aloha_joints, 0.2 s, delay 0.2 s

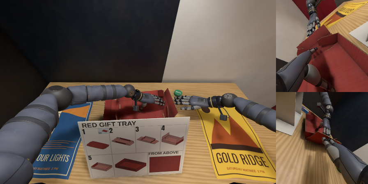R joints 46 67 -72 83 135 -45 -88, 497 -310 841, 10 24 -97, 35 90 26, 30, tips 56 104 74, 27 144 96, 5 154 102, -18 145 97, -39 121 88. L joints 71 16 -104 74 99 -28 -32, 529 -74 817, 2 -10 -99, -19 98 -10, 96, tips 23 17 121, 26 -143 98, 5 -153 102, -18 -145 97, -40 -122 87. Torso joints 732. Base. Head 0 49. Camera 128 -1 1440, 66 0 -75, 0 -100 0
[1.241, 0.275, -1.809, 1.294, 1.735, -0.482, -0.561, 1.00, 0.023, 0.017, 0.121, 0.026, -0.143, 0.098, 0.005, -0.153, 0.102, -0.018, -0.145, 0.097, -0.040, -0.122, 0.087, 0.809, 1.162, -1.259, 1.456, 2.358, -0.792, -1.533, 0.31, 0.056, 0.104, 0.074, 0.027, 0.144, 0.096, 0.005, 0.154, 0.102, -0.018, 0.145, 0.097, -0.039, 0.121, 0.088, 0.732, 0.000, 0.000, 0.000, -0.001, 0.852]

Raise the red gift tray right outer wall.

[1.230, 0.278, -1.803, 1.293, 1.739, -0.473, -0.574, 1.00, 0.025, 0.014, 0.122, 0.027, -0.143, 0.097, 0.004, -0.154, 0.101, -0.018, -0.145, 0.097, -0.040, -0.122, 0.086, 0.854, 1.136, -1.274, 1.507, 2.288, -0.756, -1.423, 0.32, 0.055, 0.104, 0.074, 0.027, 0.146, 0.094, 0.005, 0.153, 0.102, -0.018, 0.145, 0.097, -0.040, 0.123, 0.085, 0.731, 0.000, 0.000, 0.000, -0.001, 0.855]
